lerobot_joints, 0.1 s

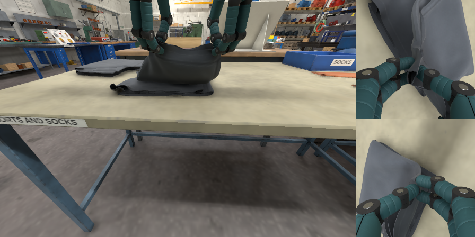R joints 115 56 -74 114 76 -87 -118, 529 -79 116, 38 -1 -93, -86 -38 -35, 0, tips 0 -4 141, 12 9 145, -12 7 144. L joints 117 53 -75 113 -103 87 59, 519 59 119, 37 -1 -93, 82 -46 33, 0, tips 0 6 142, 12 -9 145, -12 -9 145. Torso joints 387. Base. Head 2 32. Camera 185 3 132, 85 3 -53, 3 -100 0
{"right_j1.pos": 114.7, "right_j2.pos": 55.8, "right_j3.pos": -74.1, "right_j4.pos": 113.5, "right_j5.pos": 75.9, "right_j6.pos": -87.0, "right_j7.pos": -117.9, "right_grip.pos": 0, "right_thumb_x.pos": 0.0, "right_thumb_y.pos": -4.0, "right_thumb_z.pos": 140.9, "right_index_x.pos": 11.5, "right_index_y.pos": 8.6, "right_index_z.pos": 145.0, "right_middle_x.pos": -11.5, "right_middle_y.pos": 7.2, "right_middle_z.pos": 144.4, "left_j1.pos": 116.9, "left_j2.pos": 53.5, "left_j3.pos": -75.2, "left_j4.pos": 113.4, "left_j5.pos": -102.6, "left_j6.pos": 86.7, "left_j7.pos": 59.2, "left_grip.pos": 0, "left_thumb_x.pos": 0.0, "left_thumb_y.pos": 5.7, "left_thumb_z.pos": 142.1, "left_index_x.pos": 11.5, "left_index_y.pos": -8.9, "left_index_z.pos": 144.6, "left_middle_x.pos": -11.5, "left_middle_y.pos": -8.7, "left_middle_z.pos": 144.7, "t1.pos": 386.5, "forward.pos": 0.0, "left.pos": 0.0, "turn_left.pos": 0.0, "pan.pos": 1.9, "tilt.pos": 32.0}

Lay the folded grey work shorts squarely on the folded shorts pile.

{"right_j1.pos": 113.5, "right_j2.pos": 56.1, "right_j3.pos": -74.8, "right_j4.pos": 116.9, "right_j5.pos": 74.4, "right_j6.pos": -86.5, "right_j7.pos": -117.0, "right_grip.pos": 0, "right_thumb_x.pos": 0.0, "right_thumb_y.pos": 15.5, "right_thumb_z.pos": 128.7, "right_index_x.pos": 11.5, "right_index_y.pos": -10.6, "right_index_z.pos": 135.1, "right_middle_x.pos": -11.5, "right_middle_y.pos": -10.4, "right_middle_z.pos": 135.3, "left_j1.pos": 115.6, "left_j2.pos": 53.8, "left_j3.pos": -76.0, "left_j4.pos": 117.3, "left_j5.pos": -104.8, "left_j6.pos": 86.3, "left_j7.pos": 60.6, "left_grip.pos": 0, "left_thumb_x.pos": 0.0, "left_thumb_y.pos": -15.6, "left_thumb_z.pos": 128.6, "left_index_x.pos": 11.5, "left_index_y.pos": 9.6, "left_index_z.pos": 134.8, "left_middle_x.pos": -11.5, "left_middle_y.pos": 9.7, "left_middle_z.pos": 135.5, "t1.pos": 386.6, "forward.pos": 0.0, "left.pos": 0.0, "turn_left.pos": 0.0, "pan.pos": 1.9, "tilt.pos": 32.0}
